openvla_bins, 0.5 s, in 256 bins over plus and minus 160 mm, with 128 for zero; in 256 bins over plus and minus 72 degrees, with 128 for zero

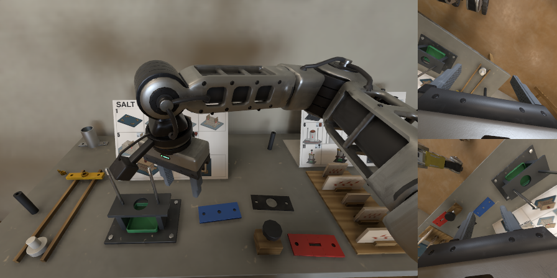R -54 94 368, 4 75 66, -90 -26 34, 56. L -411 143 232, 0 81 58, -92 24 -33, 110. Base. Head -24 36. Camera 531, 0 -81 -58

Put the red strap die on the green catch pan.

207 92 99 127 147 143 142 128 128 128 128 128 128 255 128 128 128 128 128
